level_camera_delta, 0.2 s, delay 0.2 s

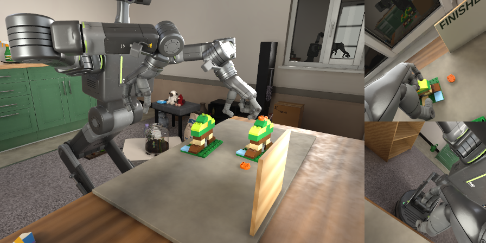R -132 183 690, 0 100 0, -84 0 54, 41, tips 15 19 124, 24 74 125, 6 75 125, -10 40 66, -21 39 59. L 190 229 734, 0 100 1, -85 -1 53, 29, tips 16 -16 108, 16 -78 108, 7 -44 74, -10 -40 66, -21 -40 59. Base. Camera 1117, 0 31 95, 100 -1 0

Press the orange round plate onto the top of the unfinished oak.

R498508498500500500500t500500500i500500500r500500500l500500500 L509573431500500500491t500496498i501505499m499500499r500500500l500500500 B500500500
